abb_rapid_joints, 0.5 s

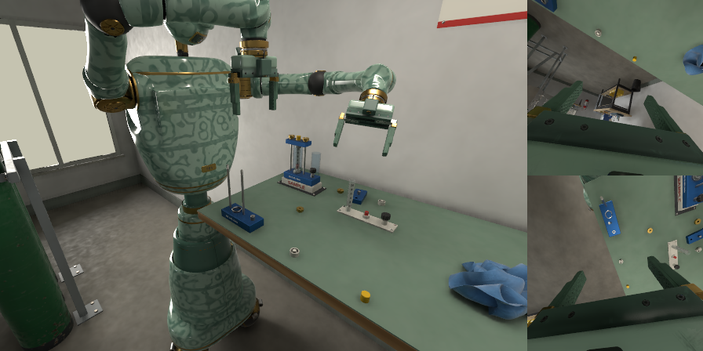R joints 127 8 -100 87 -91 107 -139, 412 15 383, 0 0 -100, 0 100 0, 110. L joints 95 40 -87 65 -79 76 113, 623 185 291, 21 -65 -73, 91 40 -9, 110. Torso joints 401. Base. Camera 925 -401 467, -70 60 -39, 65 76 -1
T_ROB_R: MoveAbsJ [126.9,8.2,-99.5,86.5,-91.5,107.0,-139.0], vmax, fine, tool0;
T_ROB_R: g_MoveTo 110.0;
T_ROB_L: MoveAbsJ [95.2,39.6,-87.2,65.2,-79.0,76.1,113.3], vmax, fine, tool0;
T_ROB_L: g_MoveTo 110.0;
Set_torso [400.8];
Set_base [0.0,0.0,0.0];

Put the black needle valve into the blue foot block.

T_ROB_R: MoveAbsJ [127.0,8.2,-99.5,86.5,-91.4,107.2,-139.1], vmax, fine, tool0;
T_ROB_L: MoveAbsJ [76.5,38.9,-69.5,59.1,-112.7,73.6,137.7], vmax, fine, tool0;
Set_torso [399.5];
